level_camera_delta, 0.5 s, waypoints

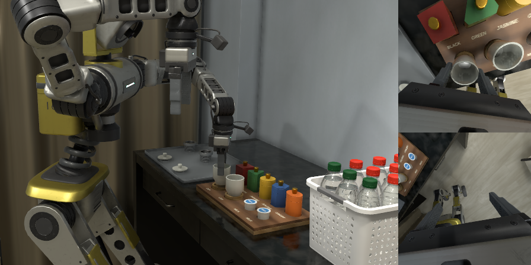R -35 184 1010, 0 100 0, -15 0 -99, 110. L 85 489 1498, 0 100 0, -14 0 -99, 57. Base. Camera 576, 1 24 97, 100 -2 0

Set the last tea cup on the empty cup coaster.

R500500500 L500510500500500500495 B500500500
